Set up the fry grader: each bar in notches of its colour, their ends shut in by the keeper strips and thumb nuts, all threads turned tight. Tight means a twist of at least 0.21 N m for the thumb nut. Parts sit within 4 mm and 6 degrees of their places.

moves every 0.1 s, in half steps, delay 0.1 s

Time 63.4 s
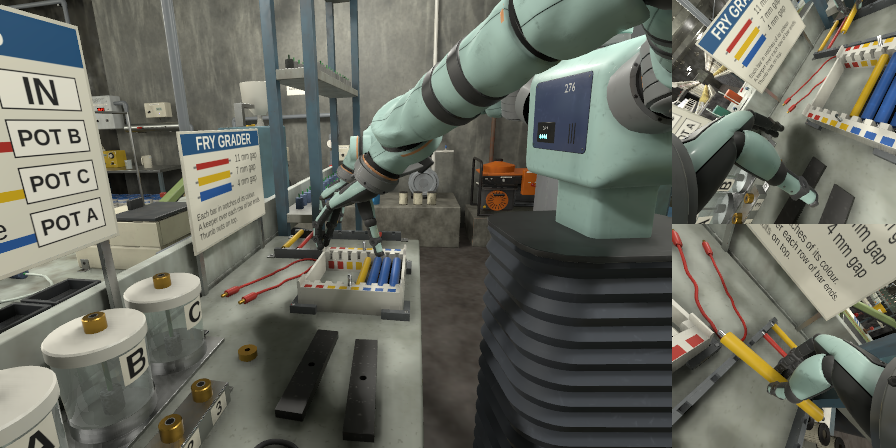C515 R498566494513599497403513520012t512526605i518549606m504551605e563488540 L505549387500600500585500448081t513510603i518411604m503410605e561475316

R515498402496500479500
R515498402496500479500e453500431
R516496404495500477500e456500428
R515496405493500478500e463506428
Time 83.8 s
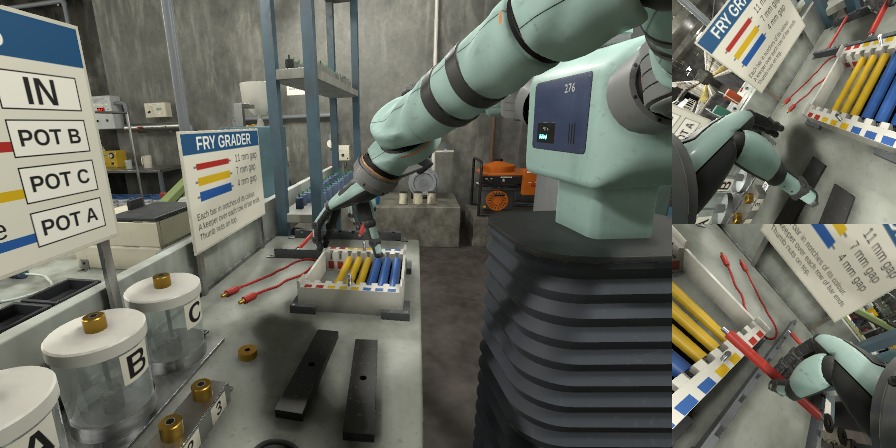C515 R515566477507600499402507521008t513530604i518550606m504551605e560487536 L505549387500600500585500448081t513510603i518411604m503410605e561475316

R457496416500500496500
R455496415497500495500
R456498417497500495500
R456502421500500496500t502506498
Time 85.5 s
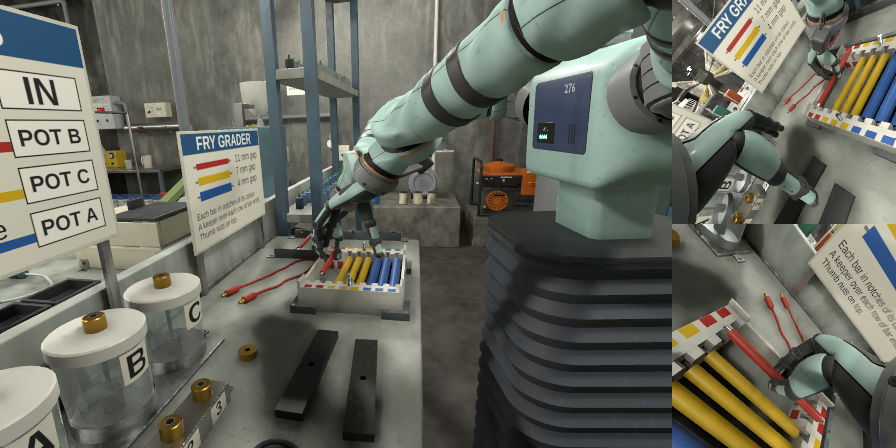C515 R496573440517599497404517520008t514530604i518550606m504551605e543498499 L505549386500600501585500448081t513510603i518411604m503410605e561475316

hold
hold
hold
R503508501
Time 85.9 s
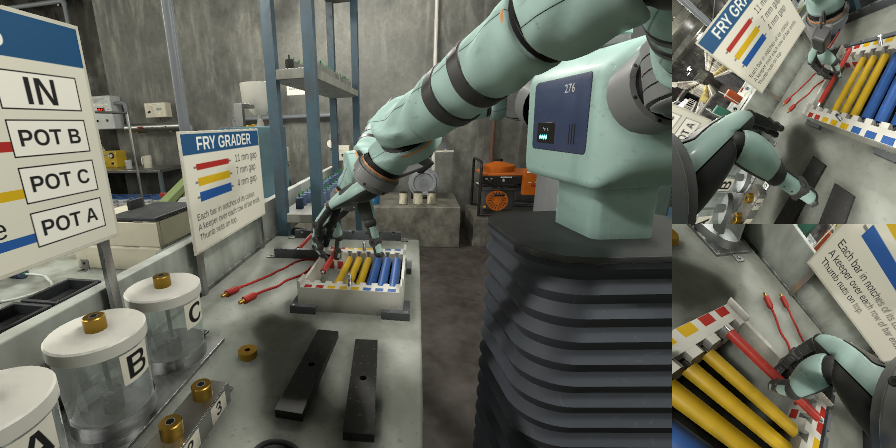C515 R496572440517599497404517520008t513529605i518549605m504550605e543498500 L505549387500600501585500448081t513510603i518411604m503410605e561475316

R504518500
R503518501500502500500e501508490
R502516503
R503516501
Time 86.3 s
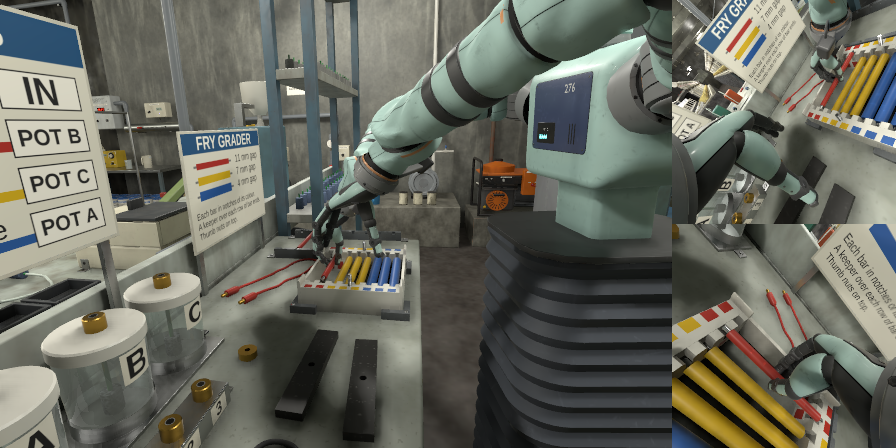C515 R496576440517599497404517521008t513529605i518550605m504550605e543499499 L505549387500600501585500448081t513510603i518411604m503410605e561475316

R503514501
R502506503
hold
hold
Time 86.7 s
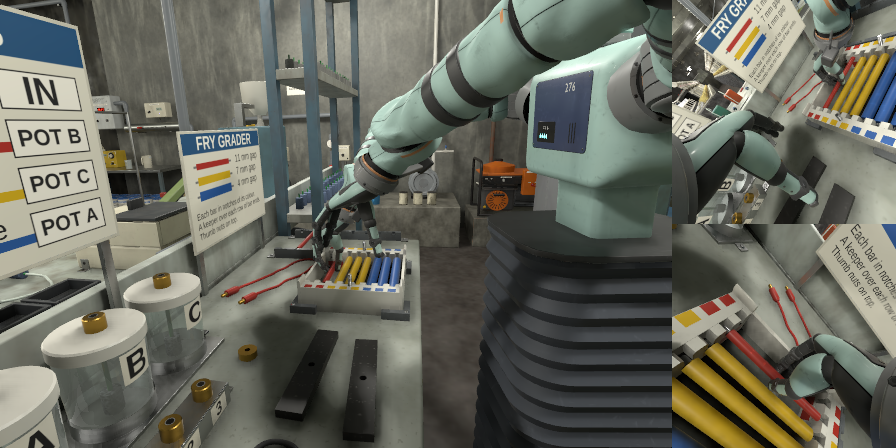C515 R496579440517599497404517521008t513529605i518550605m504550605e544501498 L505549386500600501585500448081t513510603i518411604m503410605e561475316

hold
Rt500503499i500498499m500499499
Rt499500500i500499500m500499500
Rt500499500i500501500m500501500
Rt500498500i500502500m500502500
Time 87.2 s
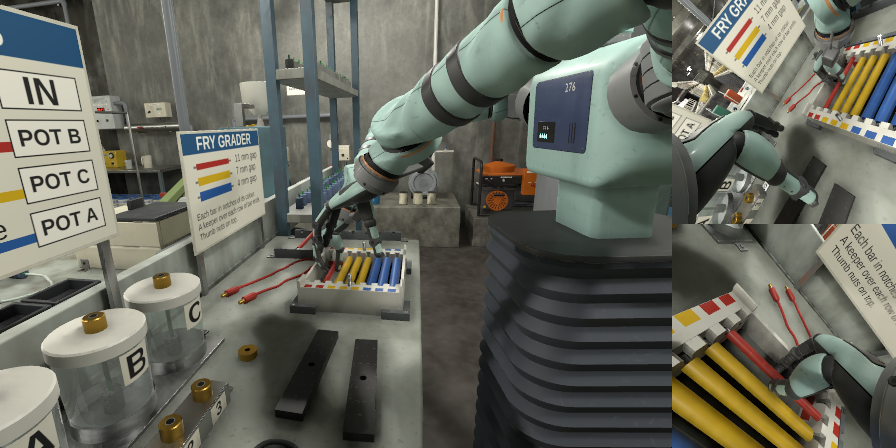C515 R496579440517599497404517521009t513529605i518550605m504551605e544501498 L505549386500600501585500448081t513510603i518411604m503410605e561475316

R503496501t500497500i500502500m500503500
Rt500496500i500503500m500504500
Rt500495500m500504500
Rt500495500m500505500
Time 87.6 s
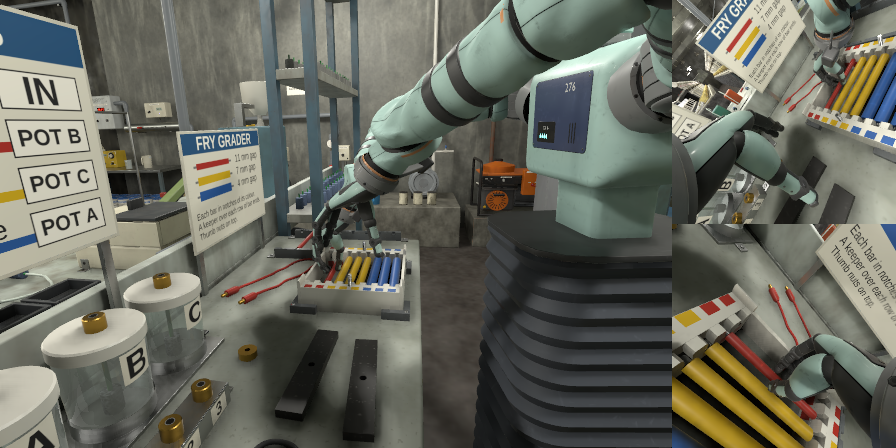C515 R496579440517599497404517521011t513528605i518552606m504552605e544501498 L505549387500600501585500448081t513510603i518411604m503410605e561475316

Rt500494501
Rm500505501
Rt500493501m500506502
R501496502
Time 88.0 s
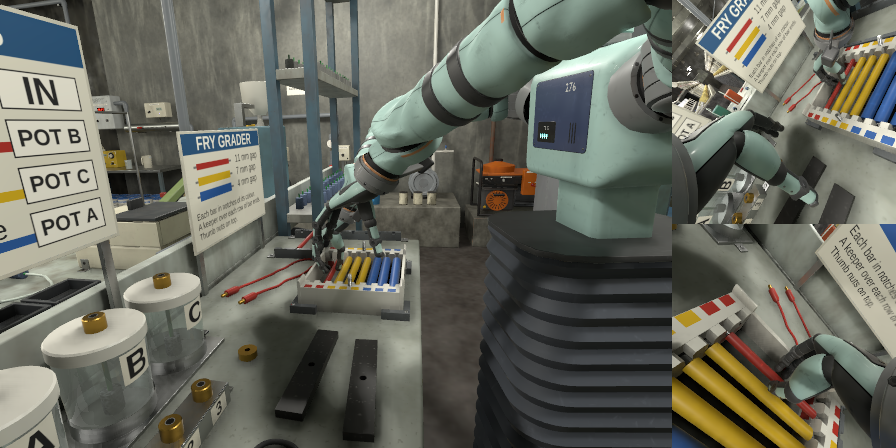C515 R496579440517599497404517521013t513527604i518554606m504553604e544501498 L505549386500600501585500448081t513510603i518411604m503410605e561475316

R499482503t500492501m500506502
R499458503
R497438514t500499501
R495432532499498503500t500502500m500497500
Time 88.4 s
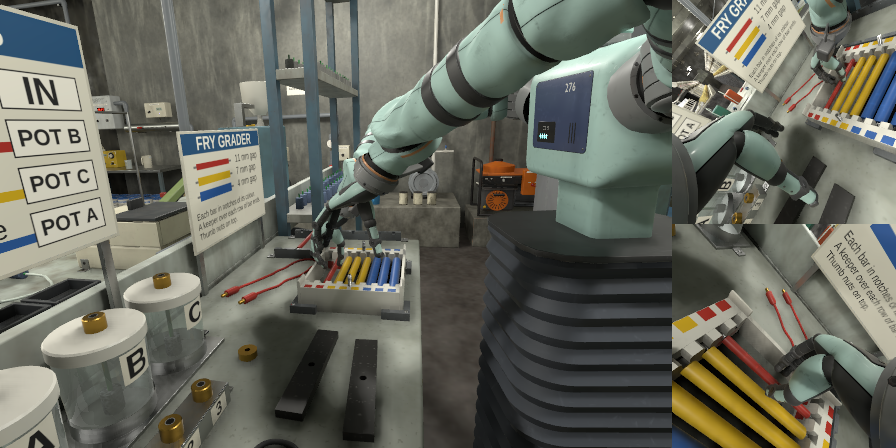C515 R496575440517599497404517521022t513521605i518554606m504558606e543498499 L505549387500600501585500448081t513510603i518411604m503410605e561475316

R487446558502498506500t500504500m500495499
R480472584502500506500t500503499
R476492599502500506500
R475498602502500506500
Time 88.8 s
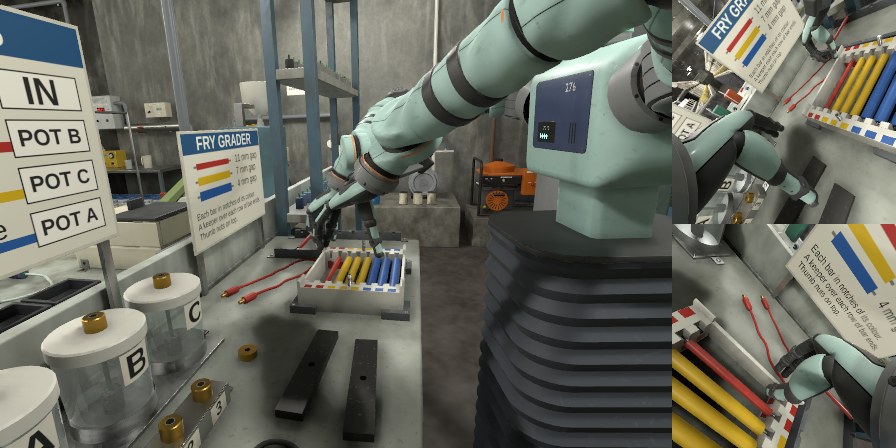C515 R492564452513599498403513521018t513523605i518554606m504555605e545492510 L505549386500600501585500448081t513510603i518411604m503410605e561475316

R473500603502500506500t500501500e525498558
R475498602502500506500e527496554
R475496602502500506500e531500551
R475496602502500506500e529502545
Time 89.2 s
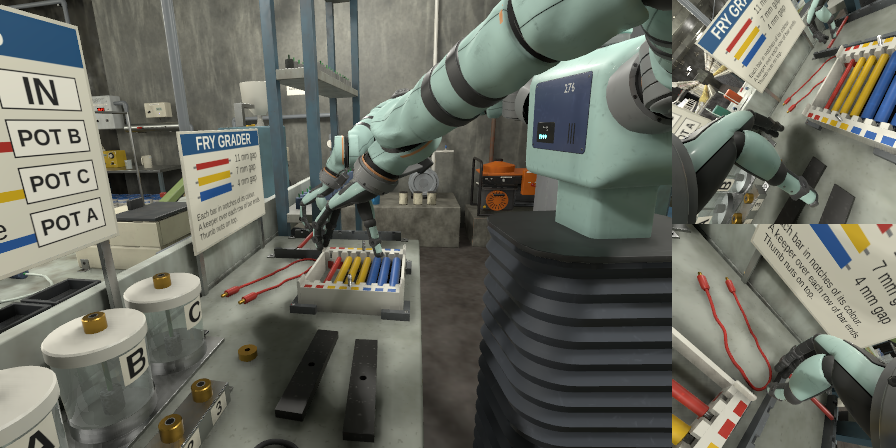C515 R486565475508600499402509520017t513525605i518554606m504554605e551491524 L505549387500600500585500448081t513510603i518411604m503410605e561475316

R477498601502500506500e529504541
R474498600500500507500e524504534
R475508594500500507500
R480528580502500506500
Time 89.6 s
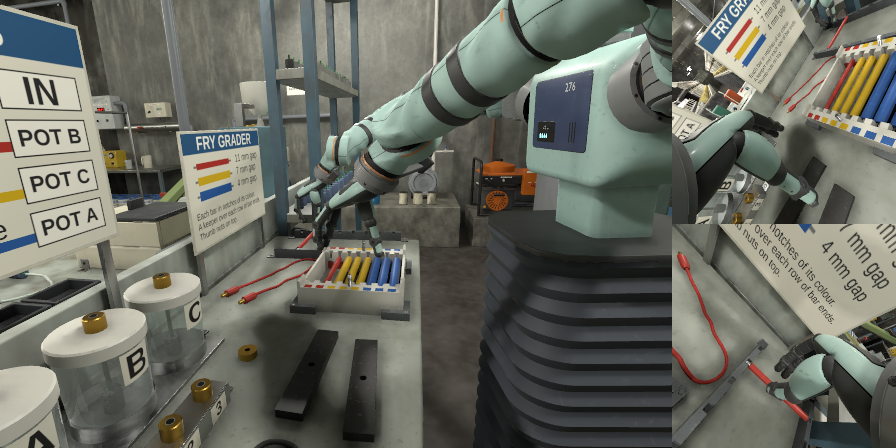C515 R480565495504600499402505520016t513525605i518554606m504554605e558491533 L505549387500600500585500448081t513510603i518411604m503410605e561475316

R486542556503500505500
R495546525
R502534506
R503514498
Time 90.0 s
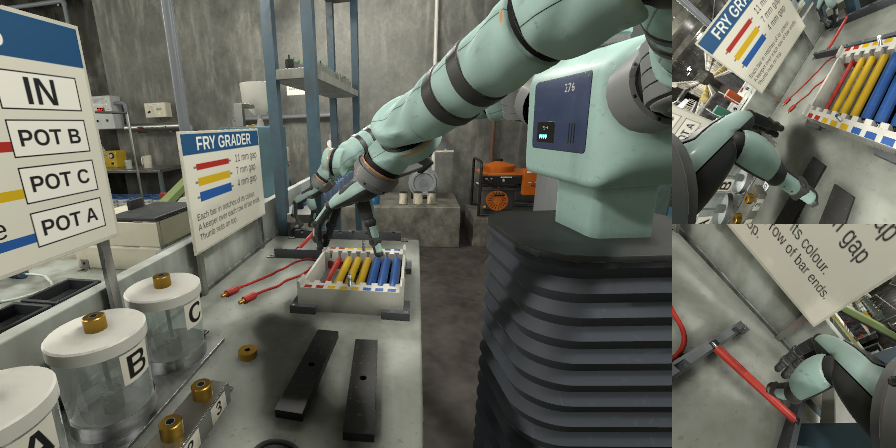C515 R475573510501600500402501520016t513525605i518554606m504554605e559497535 L505549387500600500585500448081t513510603i518411604m503410605e561475316

R502500496
hold
hold
hold
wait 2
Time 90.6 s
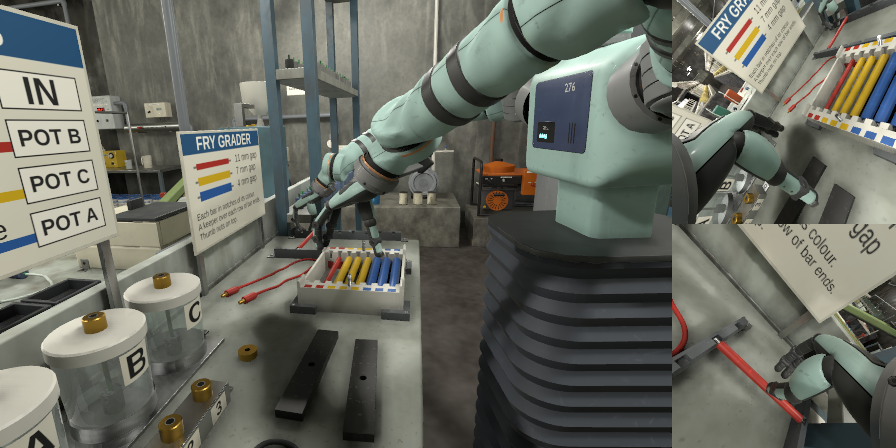C515 R475576510501600500402501520016t513525605i518554606m504554605e559499534 L505549387500600500585500448081t513510603i518411604m503410605e561475316

R502496496
hold
hold
R503498501
R503500501t500498500i500501500m500501500
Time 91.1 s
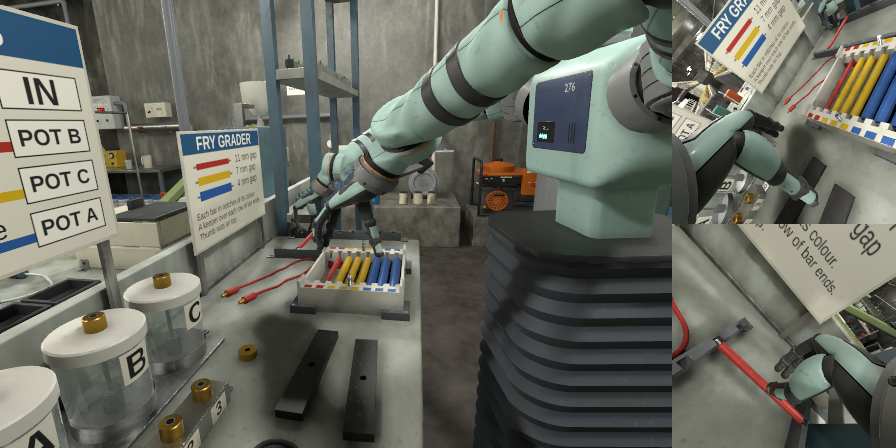C515 R475576510501600500402500520016t513525605i518554606m504554605e559499534 L505549387500600500585500448081t513510603i518411604m503410605e561475316

R504514502499500503500
R506530501
R506534501
R503528501
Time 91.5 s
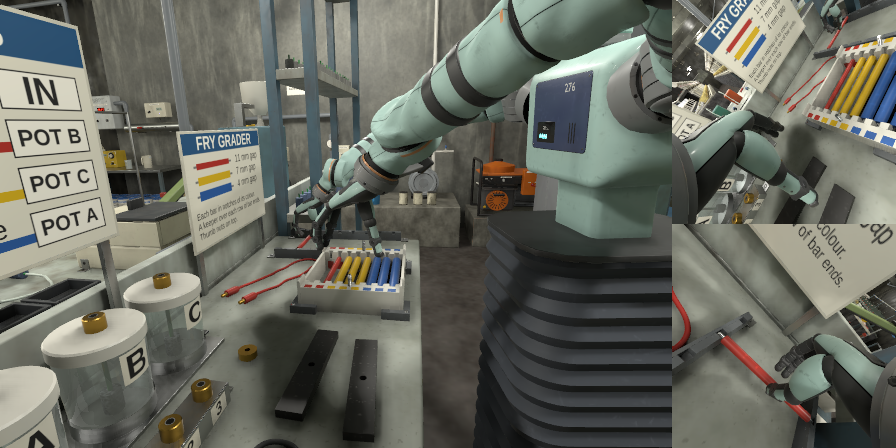C515 R476579510500600500402500520019t513523605i518555606m504555605e559501534 L505549387500600500585500448081t513510603i518411604m503410605e561475316

R502514499
hold
hold
hold
Rt500504500i500496500m500497500
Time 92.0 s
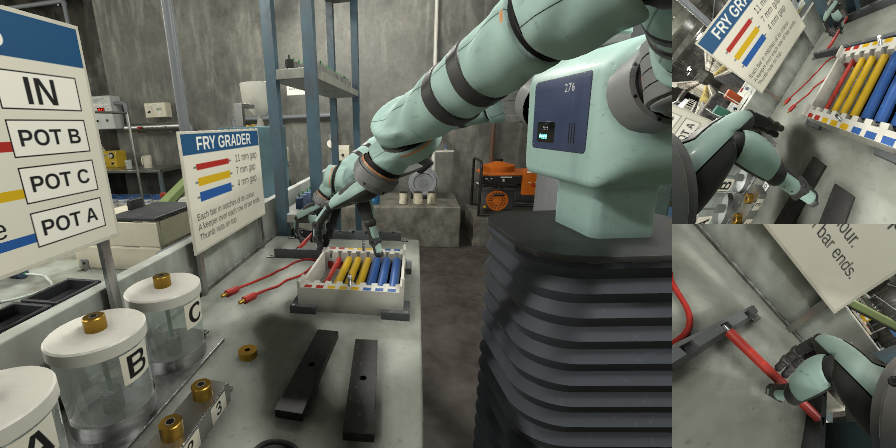C515 R476584510499600500402499520019t513523605i518555606m504555605e559504533 L505549387500600500585500448081t513510603i518411604m503410605e561475316

Rt500506500i500494500m500495500
Ri500494500m500495500
Rt500505500i500493500m500495500
Rt500501500m500495500
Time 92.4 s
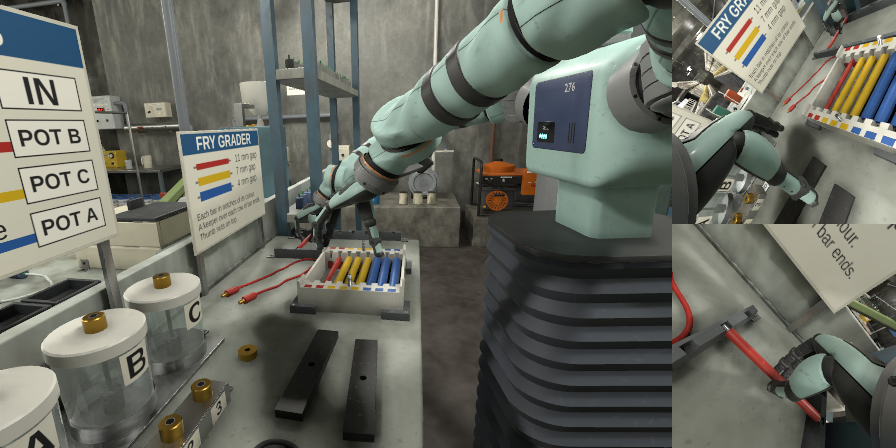C515 R476584510499600500402499520010t513528605i518550606m504550605e559504533 L505549387500600500585500448081t513510603i518411604m503410605e561475316

Rt500502499i500497499m500499499
Rt500506498i500495498m500499499
Rt500508498
R503492501t500507498
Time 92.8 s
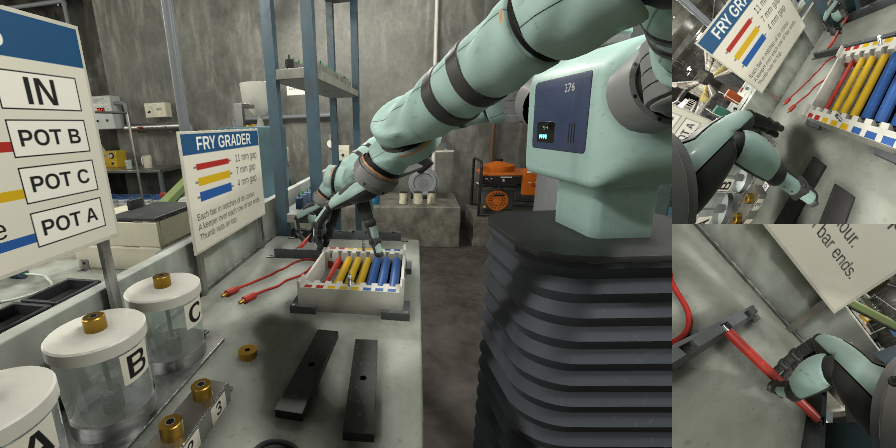C515 R476584510499600500402499520008t513528605i518548606m504549605e559504533 L505549387500600500585500448081t513510603i518411604m503410605e561475316

R503470501
R503446498499500503500i499495498e502466511
R506426487502500506500m500498499
R511420469503500508500
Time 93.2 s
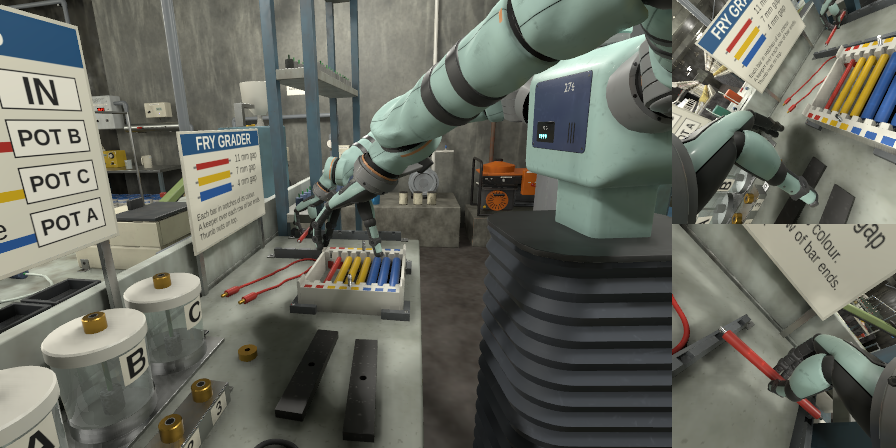C515 R476578510499600500402499520008t513528605i518548606m504550605e560500535 L505549387500600500585500448081t513510603i518411604m503410605e561475316

R517442441503500512500
R521466418503500515500
R525484406504500517500
R524496401504500517500e478522469
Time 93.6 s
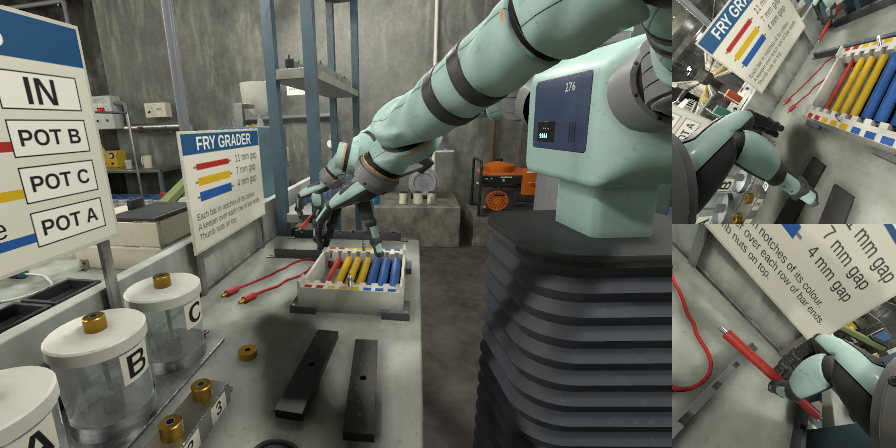C515 R479565495488599502403488520008t512528605i518548606m503550605e560495536 L505549387500600500585500448081t513510603i518411604m503410605e561475316

R524500401504500517500e471524459
R524498401504500517500
R527498402503500519500
R527498402503498519500
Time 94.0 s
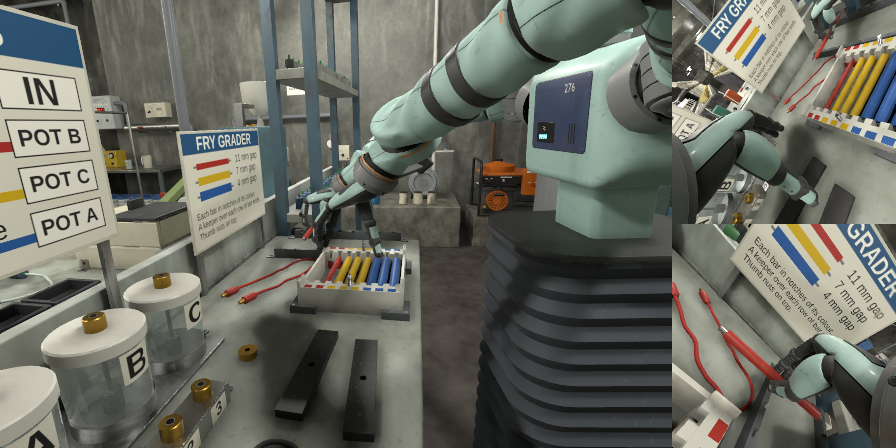C515 R484565473475597505405474520008t512528605i518548606m503550605e555501528 L505549387500600500585500448081t513510603i518411604m503410605e561475316

R525498403504500517500e475536435
R526500404504500517500e477534427
R523504407504500517500t502506498e483540425
R521512415504500517500e490544426
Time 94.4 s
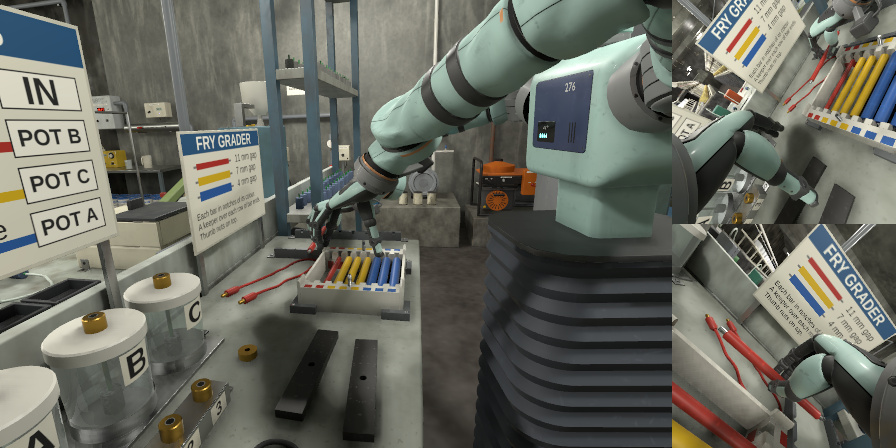C515 R489566452462592508410461518008t512528605i518548606m503549605e550509514 L505549387500600500585500448081t513510603i518411604m503410605e561475316

R516524444501500513500e497536447
R509532477501500509500
R505522497
R502506503
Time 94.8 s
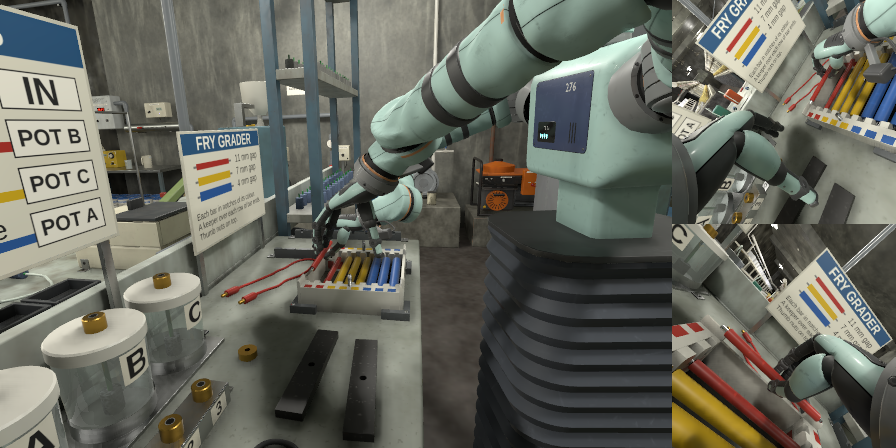C515 R491572441454588510414453518008t513528604i518548606m504549605e549518502 L505549386500600501585500448081t513510603i518411604m503410605e561475316

hold
hold
hold
hold
hold
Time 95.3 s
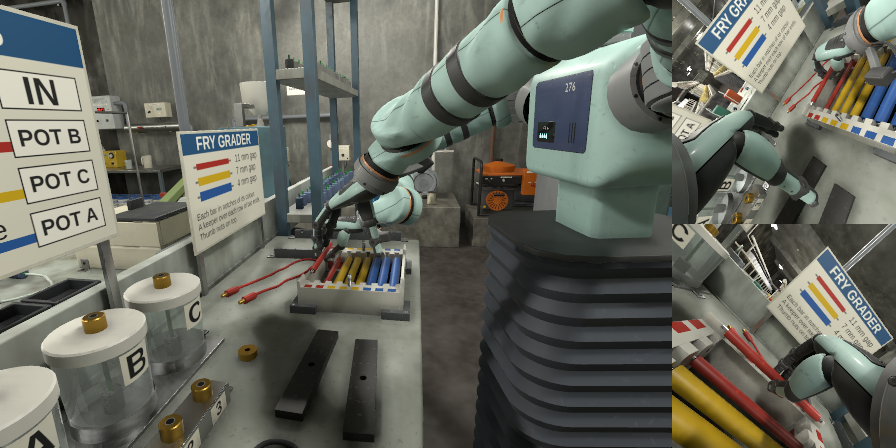C515 R491572441454588509414453518008t513528604i518548606m504549605e549518502 L505549387500600501585500448081t513510603i518411604m503410605e561475316

R503496505
hold
hold
hold
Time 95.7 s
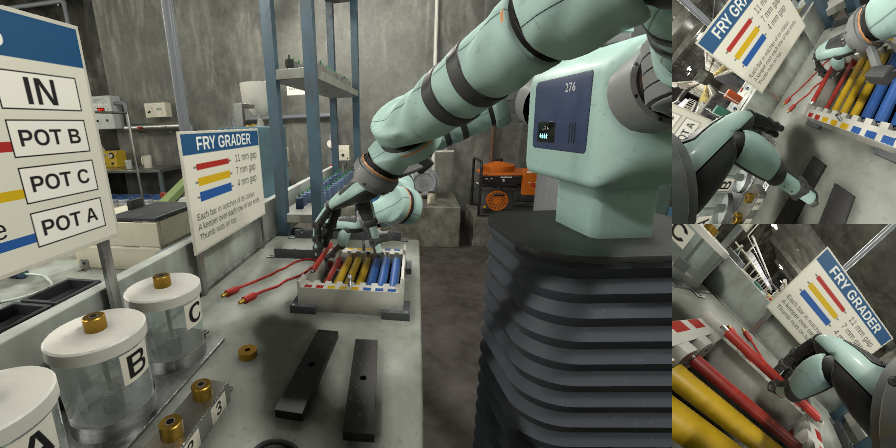C515 R491572442454588509414453518008t513528604i518548606m504549605e549518502 L505549387500600501585500448081t513510603i518411604m503410605e561475316

R500508500
R500520500500502500500
R503520501
R501516502
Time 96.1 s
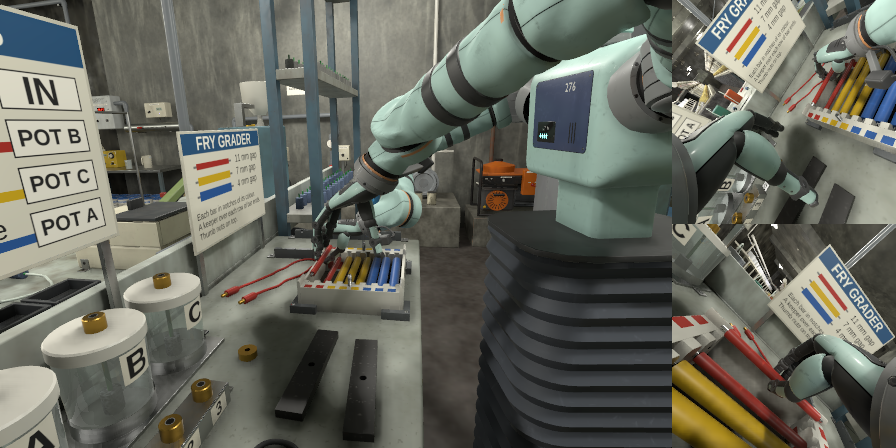C515 R491575441454588510414453518008t513528604i518548606m504549605e549520501 L505549387500600501585500448081t513510603i518411604m503410605e561475316

R501508502
R504500502
hold
hold
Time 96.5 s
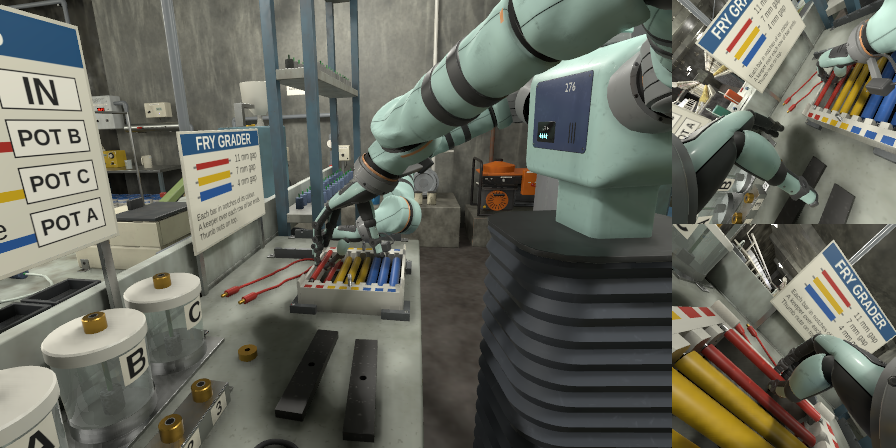C515 R491577442454588510414453519008t513528604i518548606m504549605e550521500 L505549387500600501585500448081t513510603i518411604m503410605e561475316

Rt500505499i500497499m500499500
Rt500502500i500499500
Rt500499500i500501500m500501500
Rt500499500i500501500
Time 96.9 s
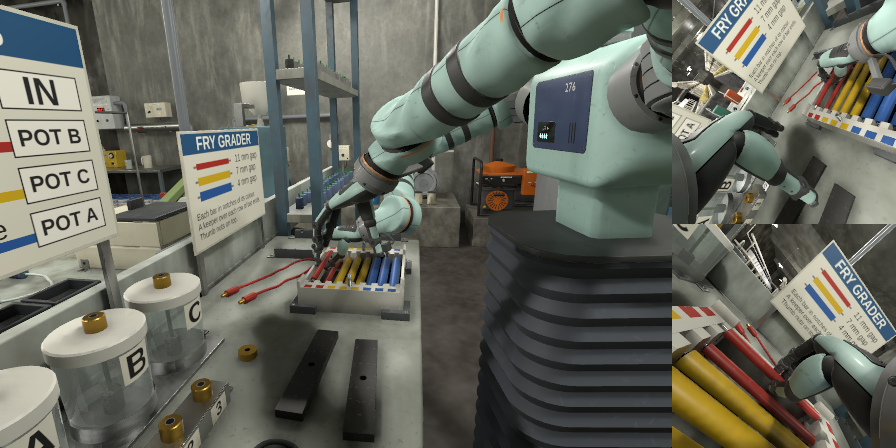C515 R491577442454588510414453519009t513527605i518548606m503549605e550521500 L505549387500600501585500448081t513510603i518411604m503410605e561475316

Rt500498500i500502500m500503500
Rt500498500i500503500m500503500
hold
Rt501500500
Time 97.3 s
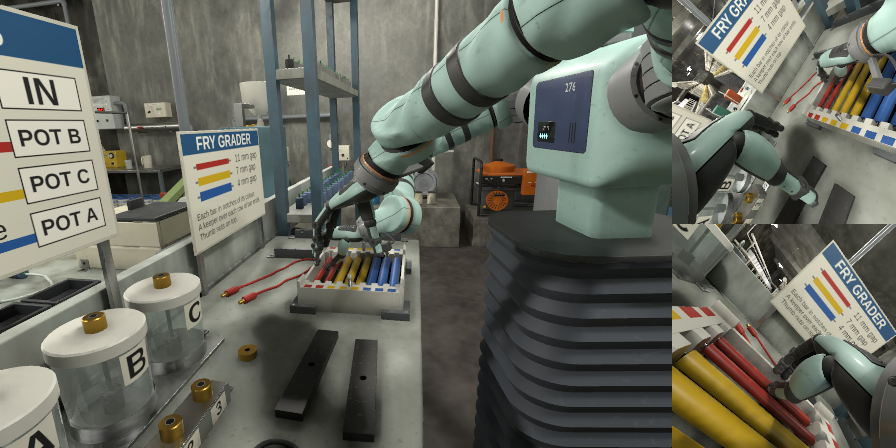C515 R491577442454588510414453519013t513525605i518550606m503552605e550521500 L505549387500600501585500448081t513510603i518411604m503410605e561475316

Ri500502500
Ri500502500
Ri500503500
R503496501
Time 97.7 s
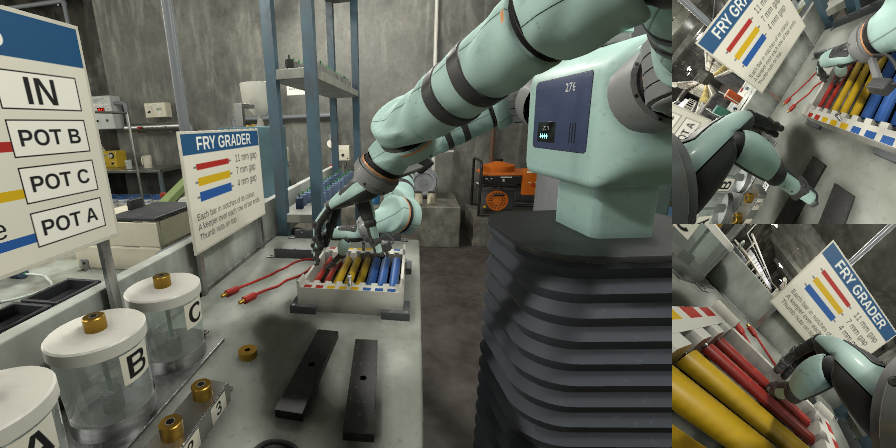C515 R491577442454588510414453519014t513525605i518551605m503553605e550521500 L505549386500600501585500448081t513510603i518411604m503410605e561475316

R503490501
R507472500t499500500i500502500m500501500
R512450500i500501500e493478512
R510430501499498498500e489464516
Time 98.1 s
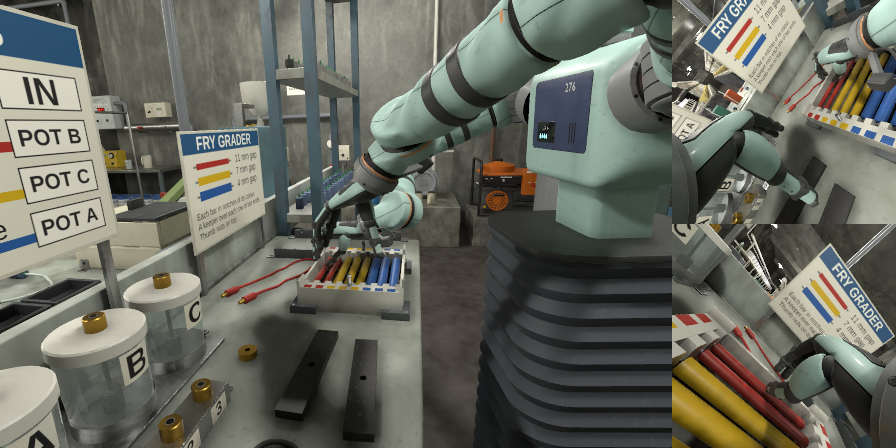C515 R492573441454588510414453519016t513525605i518554605m503553605e550521501 L505549387500600501585500448081t513510603i518411604m503410605e561475316

R505416504500498496500i500499500e490458521
R505414516500496493500e493452533
R508418531498492489500e498444549
R515442557499488484500e511442572
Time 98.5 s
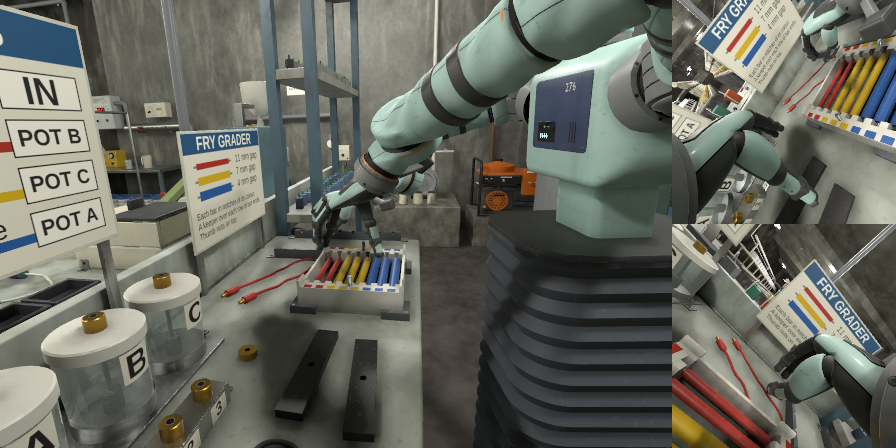C515 R493556443458590508411457516016t513525605i518554605m503554605e548511507 L505549386500600501585500448081t513510603i518411604m503410605e561475316

R522466581500484478500e526442592
R524484592498482475500
R526494595499482472500
R526496595500482474500
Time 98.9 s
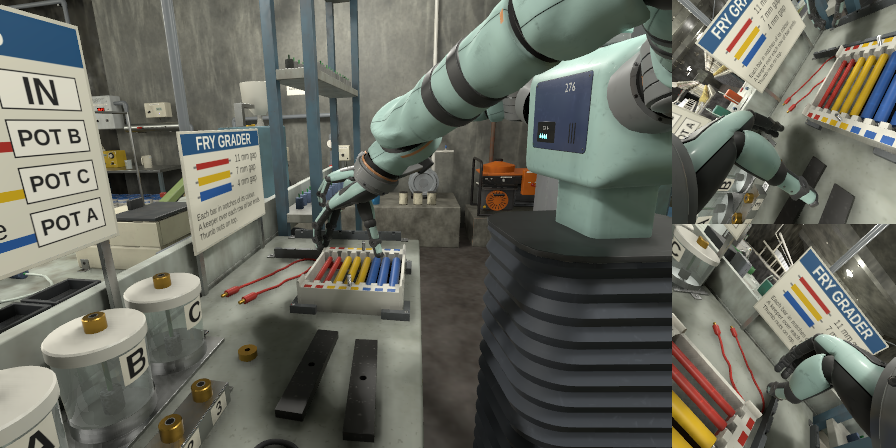C515 R498550460473596503404473505016t513525605i518553605m503554605e553499526 L505549387500600501585500448081t513510603i518411604m503410605e561475316

R525498594500482474500
R525498591500482474500
R524496585499484477500e556454550
R518496569500488481500e543462534
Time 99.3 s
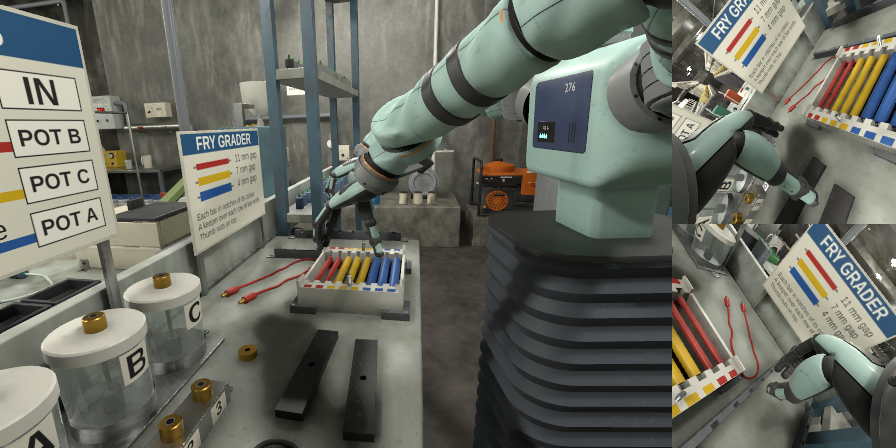C515 R503550481492600500401492491016t513525605i518553605m503554605e567490543 L505549387500600501585500448081t513510603i518411604m503410605e561475316

R513496549500490486500e530482521
R508496523
R504498507
hold
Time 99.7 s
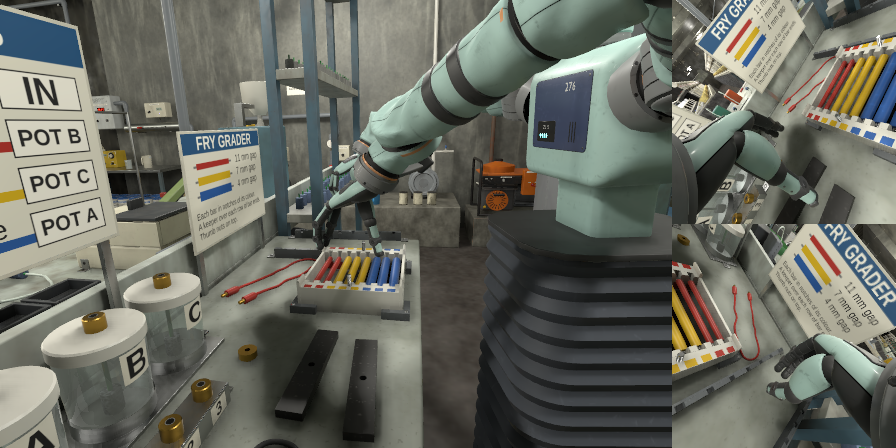C515 R506550490500600500401500485016t513525605i518553605m503554605e575485549 L505549387500600500585500448081t513510603i518411604m503410605e561475317

R502498499
hold
hold
R503498498
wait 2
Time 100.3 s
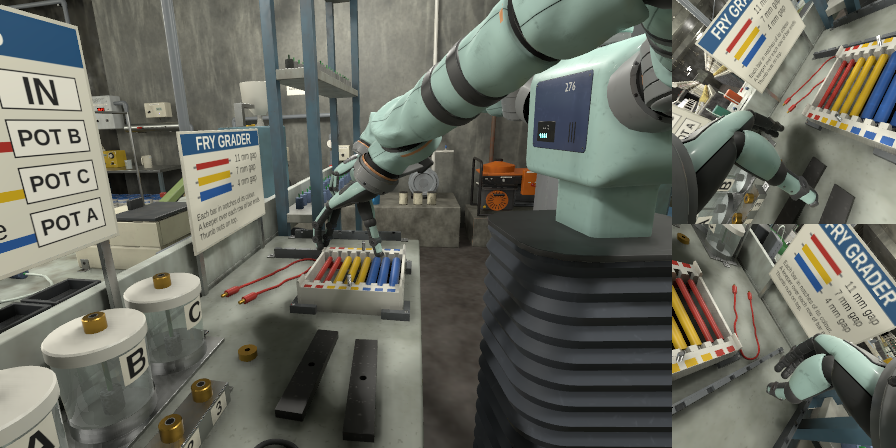C515 R506550490500600500401500485016t513525605i518553605m503554605e575485549 L505549387500600500585500448081t513510603i518411604m503410605e561475317

R502498499
L504496502503498498500
L507496510510492493500
L512496518520486487500
L516494528531478478500e497508502
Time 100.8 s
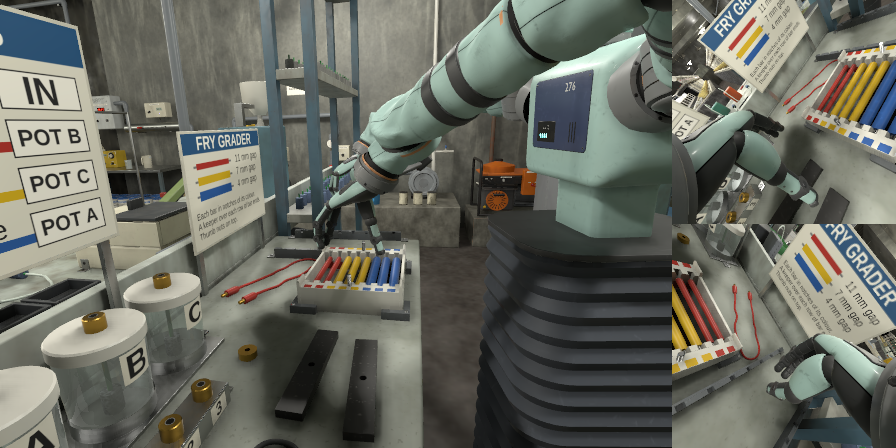C515 R506550490500600500401500485016t513525605i518553605m503554605e574485549 L506549389504600506587500452081t513510603i518411604m503410605e561475316

L518488539540470470500e497504502
L519480547549462461500e497514499
L515472552561454454500e497520499
L508460557570446446500e499516498
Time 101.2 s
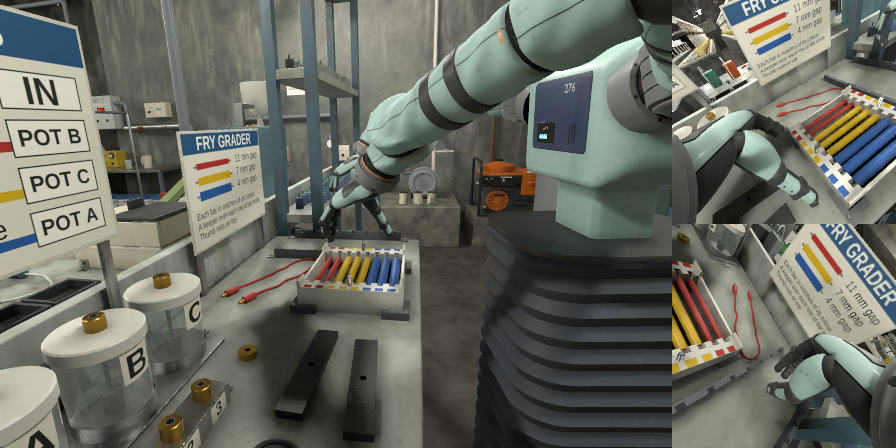C515 R506550490500600500401500485016t513525605i518553605m503554605e574485549 L510546399522588542596489474081t513510603i518411604m503410605e560477316

L500448555575440435500e496520498
L485438547579434427500e497522499
L467428538587428420500e501524494
L450422523593424412500e499524498
